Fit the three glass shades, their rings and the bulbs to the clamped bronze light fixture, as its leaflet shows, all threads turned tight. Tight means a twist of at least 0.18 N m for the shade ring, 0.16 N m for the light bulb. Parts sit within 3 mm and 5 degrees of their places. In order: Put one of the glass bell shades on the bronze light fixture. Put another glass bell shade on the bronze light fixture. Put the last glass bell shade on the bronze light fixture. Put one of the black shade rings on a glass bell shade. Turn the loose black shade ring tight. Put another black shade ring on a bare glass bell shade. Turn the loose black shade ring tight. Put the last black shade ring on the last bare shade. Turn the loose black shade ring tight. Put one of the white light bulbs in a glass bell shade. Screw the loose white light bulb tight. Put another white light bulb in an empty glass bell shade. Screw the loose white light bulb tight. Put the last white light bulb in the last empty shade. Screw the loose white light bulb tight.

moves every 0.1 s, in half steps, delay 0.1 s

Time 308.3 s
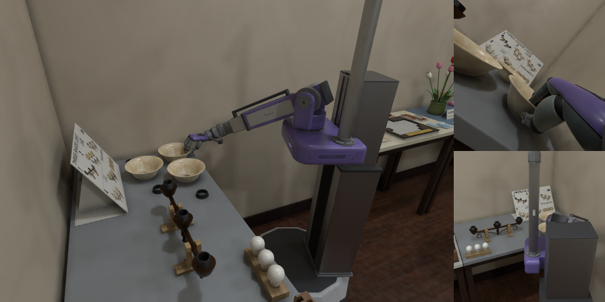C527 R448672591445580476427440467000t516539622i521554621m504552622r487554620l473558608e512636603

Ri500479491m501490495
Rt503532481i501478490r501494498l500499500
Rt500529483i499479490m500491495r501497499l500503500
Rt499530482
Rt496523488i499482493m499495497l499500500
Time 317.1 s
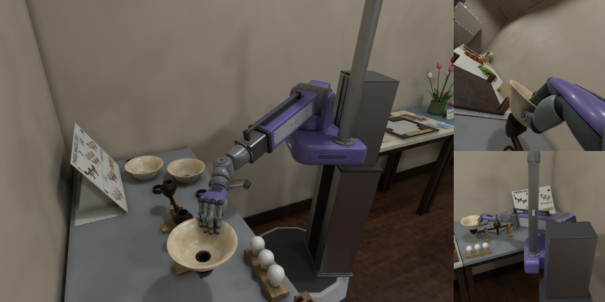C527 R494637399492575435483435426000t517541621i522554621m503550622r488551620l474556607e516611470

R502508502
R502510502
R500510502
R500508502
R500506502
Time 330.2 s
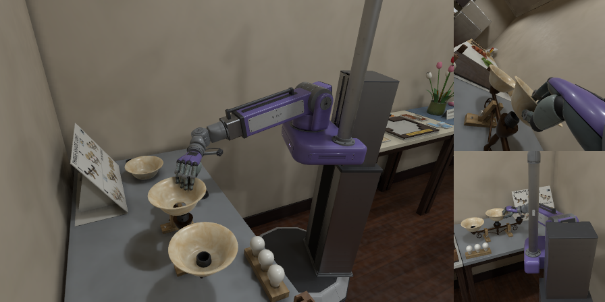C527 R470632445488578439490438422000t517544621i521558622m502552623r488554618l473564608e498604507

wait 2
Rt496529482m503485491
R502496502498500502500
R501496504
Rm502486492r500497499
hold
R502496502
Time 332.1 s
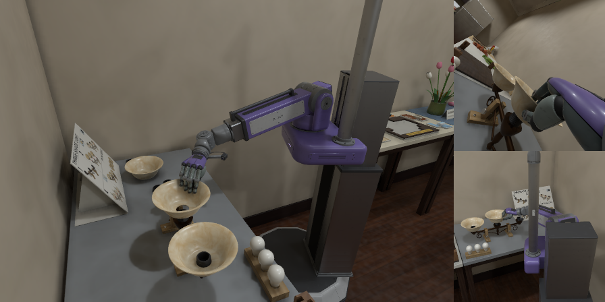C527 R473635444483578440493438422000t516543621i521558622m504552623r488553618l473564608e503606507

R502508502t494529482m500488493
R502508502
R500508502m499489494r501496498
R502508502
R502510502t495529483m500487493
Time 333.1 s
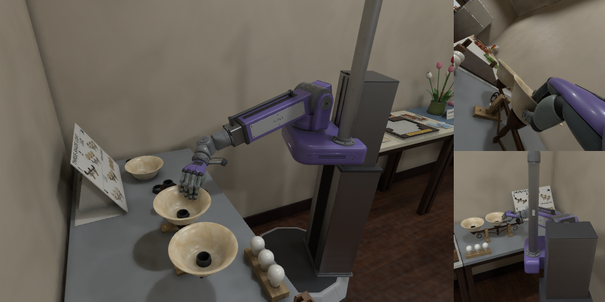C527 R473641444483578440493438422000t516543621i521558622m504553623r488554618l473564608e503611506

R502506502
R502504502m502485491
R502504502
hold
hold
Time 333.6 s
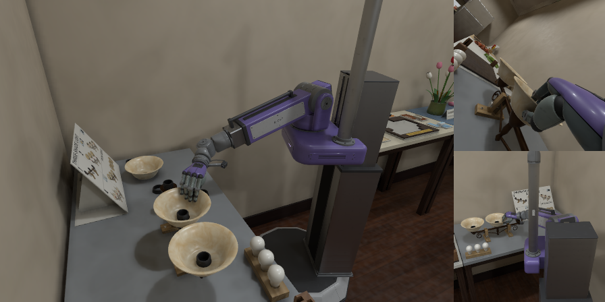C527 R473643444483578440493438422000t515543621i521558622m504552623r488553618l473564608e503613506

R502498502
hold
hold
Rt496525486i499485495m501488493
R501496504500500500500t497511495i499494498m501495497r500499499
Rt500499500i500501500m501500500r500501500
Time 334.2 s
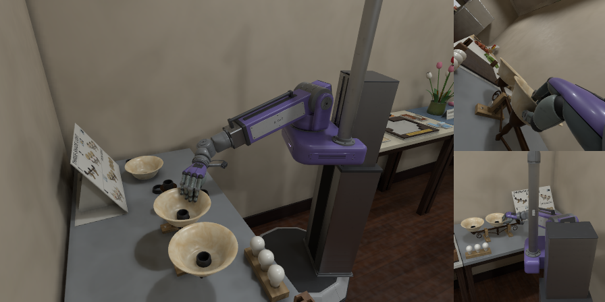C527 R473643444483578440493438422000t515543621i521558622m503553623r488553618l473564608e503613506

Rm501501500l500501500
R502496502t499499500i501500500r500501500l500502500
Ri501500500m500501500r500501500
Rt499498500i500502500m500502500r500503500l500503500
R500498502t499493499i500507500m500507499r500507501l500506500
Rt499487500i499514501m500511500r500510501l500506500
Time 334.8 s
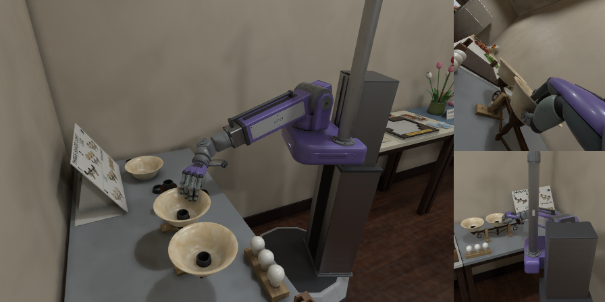C527 R473643445483578440493438422004t516539622i522561622m504556623r488556618l473567608e503613507

Rt499490500i500511501r499508501
R502498502i500505500
R501494504i500502500m500503500r499503501l500502500
R504480513500502500500t500495501i500504500m500505500r500506500l500505500
R504462523500504500500t500492501i500508501m500508500r500509500l500508499
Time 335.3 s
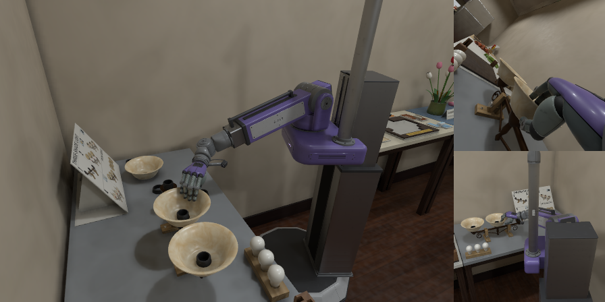C527 R473642445483578440493438422026t515529621i521573623m504567623r487566619l473573608e503613507

R505454527500504500500t500492500i500507500m500508499r500508500
R503458527502504500500i500503500m500505500
R495470524502504500500m500502500l499500500
R483478525504506501500i500498500l500499500
R457484540512514502500i500498500l500498500
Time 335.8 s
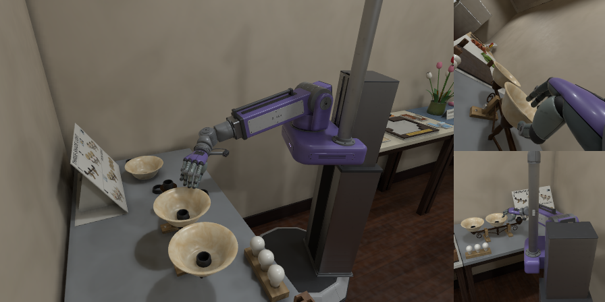C527 R473633451480579442490439421042t515520622i521580623m504575623r487575619l472579607e505605511

R434486562520524504500i500497500
R425488579524530505500i500497500
R426492585526534503500i500497500
R431498590526534503500
R439500592526534503500
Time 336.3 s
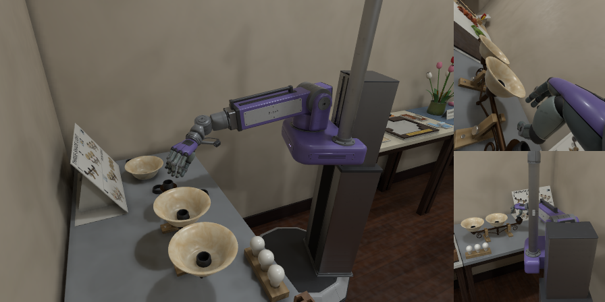C527 R456631468468587462473453416040t515520622i521576623m504575623r487575619l473578607e501597518

R445502599524534501500
R449502604522534500500
R452506609514532501500
R457510612504532499500
R462512617500530500500
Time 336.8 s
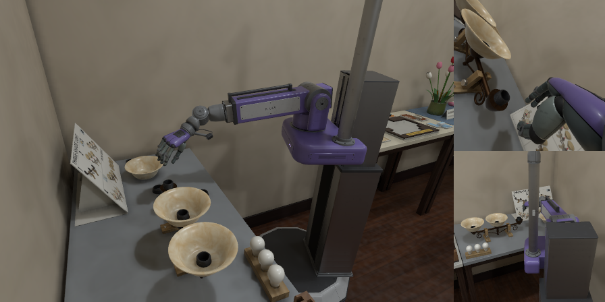C527 R443633494461591486450466420040t515520622i521575623m504575623r487575619l473578607e498592528

R468514618498528500500
R472516619491528502500
R476518620483526503500
R478522620476524505500
R480528620474524507500
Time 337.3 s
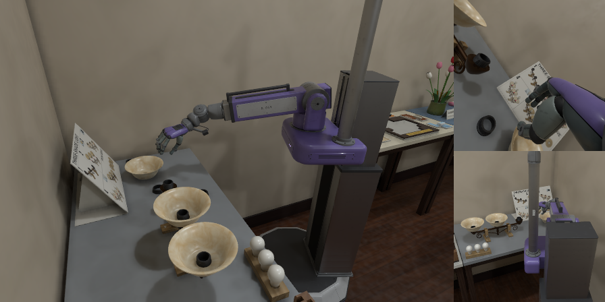C527 R435637523457590487433460437040t515520622i521575623m504575623r487575619l473578607e497597547

R482536619474524509500
R483540613476522509500
R482548600478518510500
R480554580480514508500
R482552549487508505500
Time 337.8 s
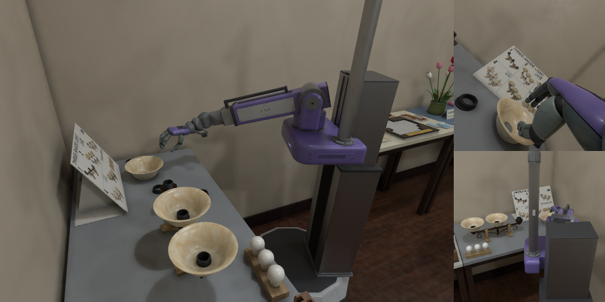C527 R430647550448582476428443461040t515520622i521575623m504575623r487575619l473578607e498612569

R483542525493504505500
R485534505
R486528497
R491518496500498500500
R496506499
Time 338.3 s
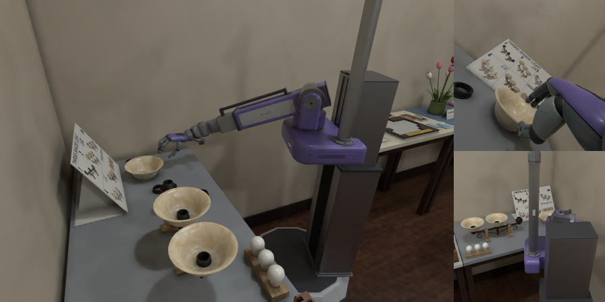C527 R425657555445579473429439466040t515520622i521575623m504575623r487575619l473578607e494624574

R500500500
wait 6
R502500500
hold
hold
hold
R491516494t500503501i500495500m500496500r500496500l500490501
R482534490t500504501i500494500m500495500r500495500l500489501
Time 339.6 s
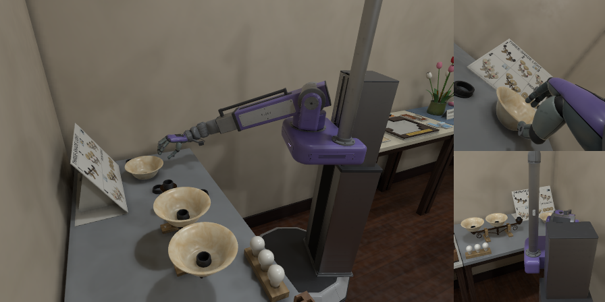C527 R425657554445579473429439465040t515520622i521575623m504575623r487575619l473578607e493625574

R476544489t500504500i500493500m500495500r500495500
R476546489t500505500i500493500m500495500r500495500l500494500
R476542489t500505500i500494500m500495500r500495500l500495500
R480538490t500505500i500493499m500495500r500495500l500495500
R485528493t500505500i500494499m500495500r500495500l500495500
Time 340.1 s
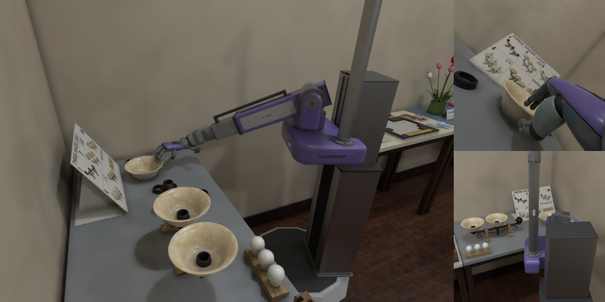C527 R419668552445579473429439465025t515526622i521565623m504568623r487568619l473565608e487634573

R491518494t500505500i500495499m500495500r500495500l500495500
R496510497t500505500m500495500r500495500l500499500
Rt500506500m500495500r500495500
Rt500505500m500494500r500495500
Rt500505500m500494500r500495500
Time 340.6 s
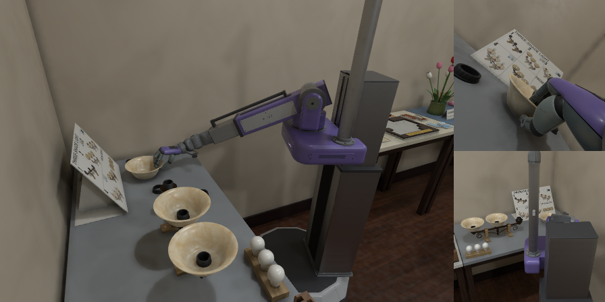C527 R417672550445579473429439465011t515533622i521559622m504560623r487560619l473562608e484638572

Rt500505500m500494500r500495500
Rt500505500m500495500r500495500
Rt500501499r500500499
Rt501509496i499501500m500497498r501497499l500496500
Rt503523489i499493498m501493496r501495498l500495499
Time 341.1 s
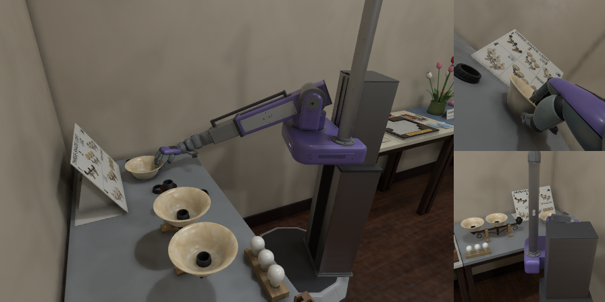C527 R417672550445579473429439465003t515538623i521559622m504553624r487556620l473562608e484638572

Rt505535480i499485495m501489494r501494498
Rt505535478i499484494m501487493r501494497
Ri499482493m501486492l500501500
Rl500502500
Rt504532479m503487493r500498499
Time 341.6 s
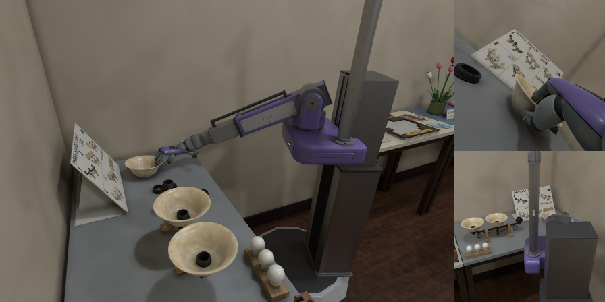C527 R417672550445579473429439465000t516543621i518558621m502553623r488553618l473557607e484638572

Rt503531480i503482493r500499500
Rl500502500
hold
Rt500525486i500486495m503489494r500499500l500502500
Rt498522488i499488496m503490495l500502500
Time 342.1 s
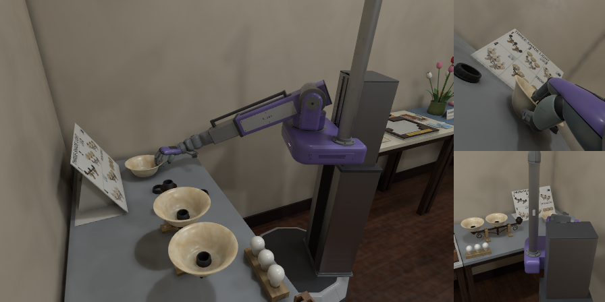C527 R417672550445579473429439465000t518543621i521557622m502552622r488552618l473561607e484638572

R502488500l500502500
R502476500t498524487i500487495m503489494l500502500
R505452493500498500500t497522489i500487496m503489495
R512428482500494500500
R521408467500486502500t498525486i500484495m503489494l500501500
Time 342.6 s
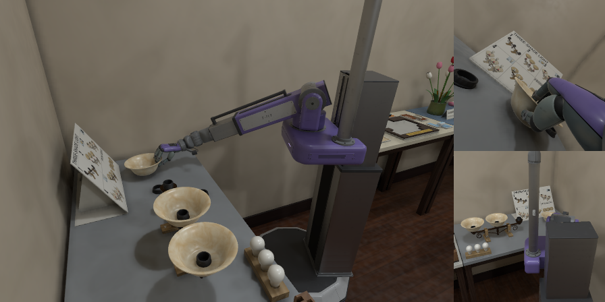C527 R417666549446580473429439464000t517543621i520559622m504552623r488552619l473563607e484634571

R529400455501480504500t499529482i500482493r500498499
R535400446501474504500t500533479i500482493m499488493
R539404438501470504500
R542414433499470504500t499532480m500487493l500501500
R545420427499470504500m503487492
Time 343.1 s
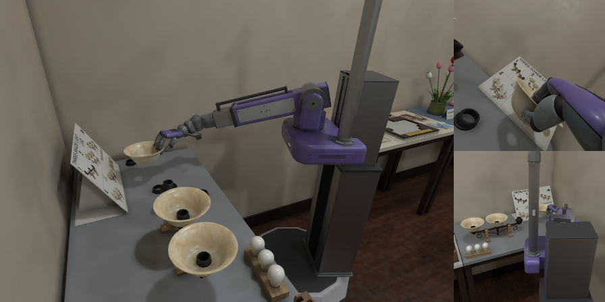C527 R425643536451579464438439450000t517543621i519557621m502552623r488552618l473564607e488615567

R548428422499468504500
R551434418499466504500
R555444411497466504500
R557456407495466503500
R558472404496466501500
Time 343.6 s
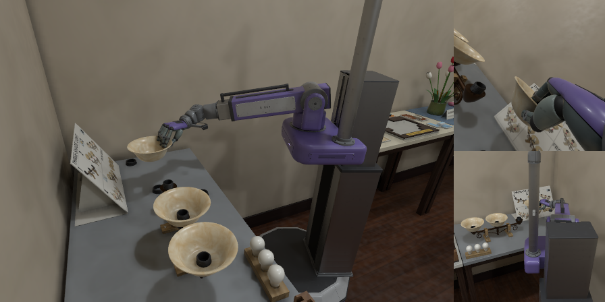C527 R438627515461579452455438435000t517543621i519557621m504552622r488552618l473565607e491601558

R558488402496464501500t498531481i501481493r500499500
R555508409495468503500
R549524420495472503500
R536528444498480502500
R518520473
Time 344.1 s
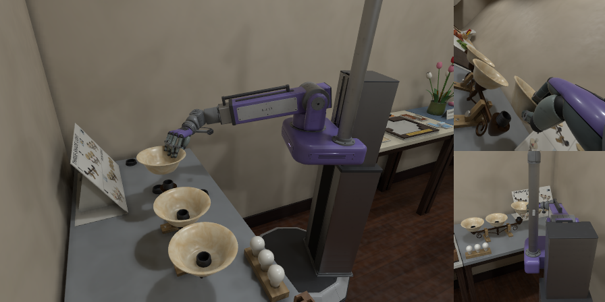C527 R452628492474577442474437427000t516542621i518557621m503552623r487553619l473565607e493601544

R508512491
R502512500
R502512502
R500506502498500502500
R502500502
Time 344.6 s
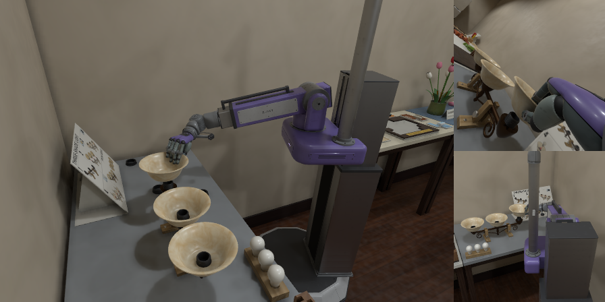C527 R453632489476578442476437426000t516542621i518557621m503552623r487553619l473565607e493605541

R502498502
Rt497531481i501481492r500498499
hold
Ri499482493
Rt498534480i494491497m502487493r501494498
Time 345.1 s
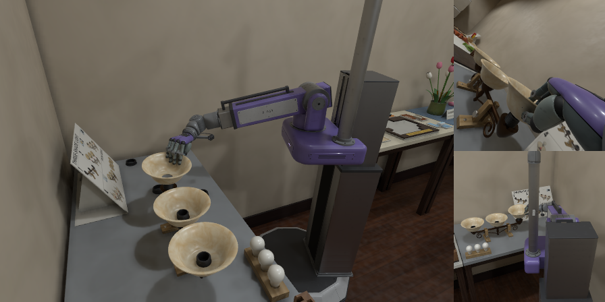C527 R453633489475577441476437426000t515539622i527553621m503552623r487556620l473566607e493605541

R504498499500500498500
R509498498503500496500t502533481i499484494m503486492
R511500496503498495500
R511500496505498497500
R507504497i496486494m504485491r501494498
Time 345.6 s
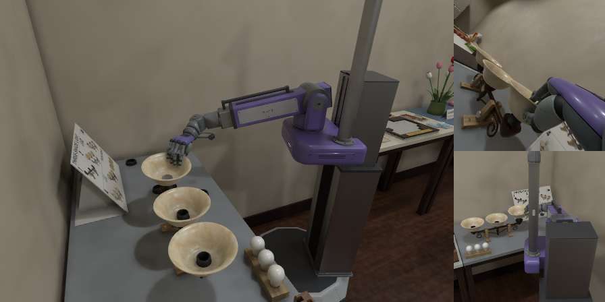C527 R454633489478579443475439425000t512541622i524556621m501552623r487555620l473565607e493604541

R504506501500500500500
R502510502
R502510502t503533481i500482493m502486492
R502510500
R502508502
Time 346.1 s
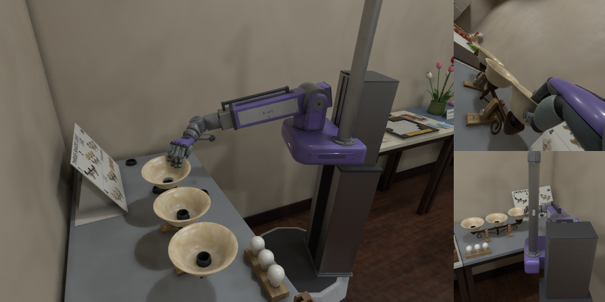C527 R455636488479580444475440424000t513541622i523557622m504552623r487554620l473565607e493606540

R502508502i495485494r501493497
R502510502t503534480i494487495
R502510502
R502508502t504533480i499482493
R502508502
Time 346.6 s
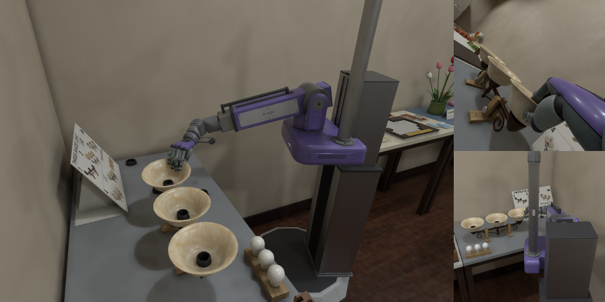C527 R455639488479580444475440424000t513542622i520558622m504552623r487554620l473565607e493608540

R502510502
R502510502
R502508502
R502506502
R502506502t505532481r501495498
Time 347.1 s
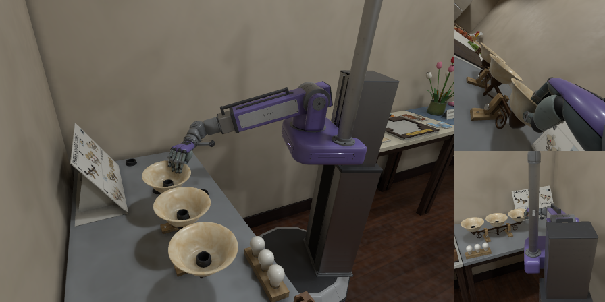C527 R455642488479580444474440424000t513542621i520557622m504552623r487553620l473565607e493611540

R502504502
R502502500
R502500500
hold
hold
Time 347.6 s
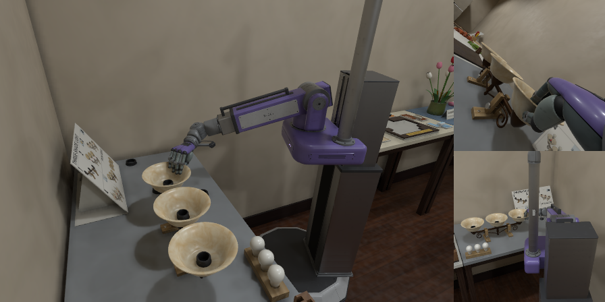C527 R455643488479580444475440424000t514542622i520557622m504552623r487553619l473565607e493612540

Rt502520490i500488496m501492496r501498499
R502498502t500504499i500498500m500499500r500499500
Rt500499500i500501500m500501500r500501500l500501500
R501496504
Rt500499499i500501500m500501499r500501500l500502500
R502498502r500502500l500502500
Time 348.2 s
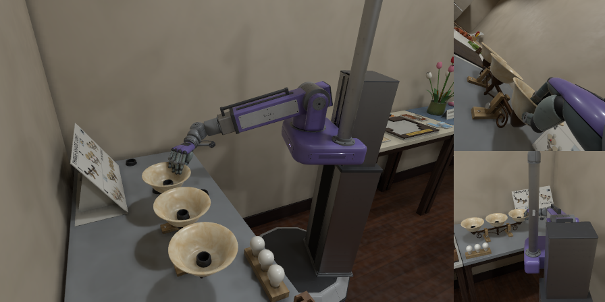C527 R455643488479580444475440424002t514539622i520559622m504554623r487554620l473566607e493612540

Rt500497499i500504500m500504499r500504500l500504500
Rt500491500i500509500m500510500r500507500l501506500
Rt501490500i501511500m500511500r500511500l500509500
Ri501507500m500508501r500508500l500506500
Ri501502500r500506500l500501500
